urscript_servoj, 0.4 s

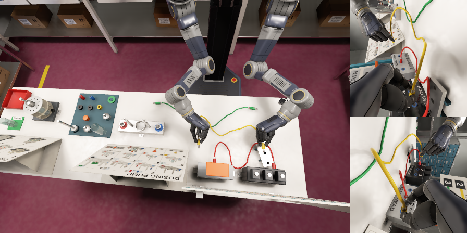R joints -30 44 46 86 18 -83 -119, 643 -106 949, 78 -4 -62, 4 100 0, 1, tips 17 35 124, 21 57 126, 6 45 62, -10 43 56, -22 42 51. L joints -12 39 34 86 31 -87 -120, 637 175 939, 78 2 -62, -4 100 -1, 1, tips 17 -35 125, 17 -58 127, 7 -45 62, -10 -43 55, -22 -42 51. Torso joints 550. Base. Camera 826 -109 1810, -32 -13 -94, -9 99 -10
servoj([-0.5184, 0.7691, 0.8004, 1.5092, 0.3198, -1.4516, -2.0854]) # right
rq_move(251) # right
set_thumb([0.017, 0.035, 0.124]) # right
set_index([0.021, 0.057, 0.126]) # right
set_middle([0.006, 0.045, 0.062]) # right
set_ring([-0.010, 0.043, 0.056]) # right
set_little([-0.022, 0.042, 0.051]) # right
servoj([-0.2170, 0.6812, 0.5954, 1.4930, 0.5384, -1.5117, -2.0918]) # left
rq_move(252) # left
set_thumb([0.017, -0.035, 0.125]) # left
set_index([0.017, -0.058, 0.127]) # left
set_middle([0.007, -0.045, 0.062]) # left
set_ring([-0.010, -0.043, 0.055]) # left
set_little([-0.022, -0.042, 0.051]) # left
set_torso([0.550])
set_base([0.000, 0.000, 0.0000])

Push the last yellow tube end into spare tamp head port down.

servoj([-0.4719, 0.8346, 0.7627, 1.2565, 0.3335, -1.3045, -2.1588]) # right
rq_move(255) # right
set_thumb([0.022, 0.056, 0.116]) # right
set_index([0.020, 0.036, 0.117]) # right
set_middle([0.006, 0.045, 0.063]) # right
set_ring([-0.011, 0.043, 0.056]) # right
set_little([-0.021, 0.042, 0.051]) # right
servoj([-0.1450, 0.7995, 0.5586, 1.2142, 0.5372, -1.4135, -2.2056]) # left
rq_move(255) # left
set_thumb([0.020, -0.056, 0.117]) # left
set_index([0.019, -0.037, 0.118]) # left
set_middle([0.007, -0.045, 0.063]) # left
set_little([-0.021, -0.041, 0.052]) # left
set_base([0.000, 0.000, -0.0001])
